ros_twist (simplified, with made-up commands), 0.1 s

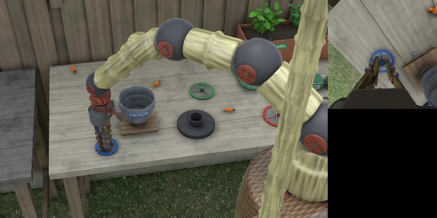R 680 322 28, 0 0 -100, 58 -81 0, 21. Camera -471 724 1316, 64 -36 -68, -49 -87 -1

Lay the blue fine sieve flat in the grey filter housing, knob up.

twist: {linear: {x: 0.000, y: 0.000, z: 0.000}, angular: {x: 0.00, y: 0.00, z: 0.00}}
gripper: {position: 0.000}
